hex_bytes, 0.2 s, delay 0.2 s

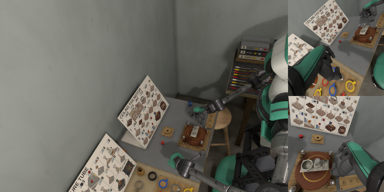R 183 1137 883, -22 96 -17, -66 -2 75, 20, tips 16 22 107, 17 72 108, 6 43 74, -10 41 66, -22 40 59. L 53 1048 538, 16 98 9, 52 -1 -86, 22, tips 16 -22 107, 17 -72 107, 6 -44 74, -10 -40 66, -22 -39 60. Base. Camera 1235, -9 70 71, 99 13 0

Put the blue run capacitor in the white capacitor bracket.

65397C7D48597B0703CA2800800800800800800800800800800800800800800800800800800800800800C67800800800800800800800800800800800800800800800800800800
